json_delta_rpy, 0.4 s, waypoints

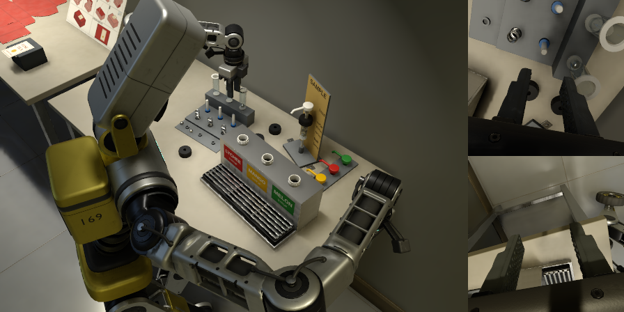R 449 -340 243, 0 0 -100, -96 -29 0, 50. L 465 388 170, 0 0 -100, 84 54 0, 32. Base. Camera -2 -694 1062, 28 64 -72, 92 -40 0

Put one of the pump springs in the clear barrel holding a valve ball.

{"right": {"position": {"x": 0.0, "y": 0.1, "z": -0.1}}, "left": {"position": {"x": -51.7, "y": -25.2, "z": -94.3}, "rotation": {"roll": -0.2, "pitch": 0.1, "yaw": -26.7}}, "base": {"forward": -0.1, "left": 0.0, "turn_left": 0.0}}
